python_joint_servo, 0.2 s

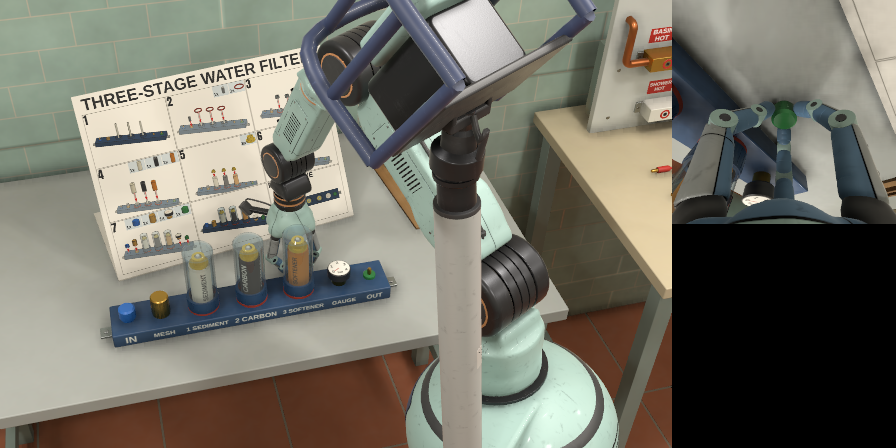R joints 17 37 108 4 29 84, 438 -140 21, -1 0 -100, -25 -97 0, 26, tips 0 -21 147, 18 11 147, -19 11 147. Torso joints 290. Base. Camera -335 944 1266, 40 -64 -65, -85 -53 1
arm.servo_j([0.294, 0.652, 1.886, 0.072, 0.500, 1.472])
arm.gripper.move(0.026)
arm.move_thumb(0.000, -0.021, 0.147)
arm.move_index(0.018, 0.011, 0.147)
arm.move_middle(-0.019, 0.011, 0.147)
torso.move(0.290)
base.move(0.000, 0.000, 0.000)

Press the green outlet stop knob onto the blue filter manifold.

arm.gripper.move(0.009)
arm.move_thumb(0.000, -0.007, 0.141)
arm.move_index(0.001, 0.001, 0.138)
arm.move_middle(-0.001, 0.000, 0.137)
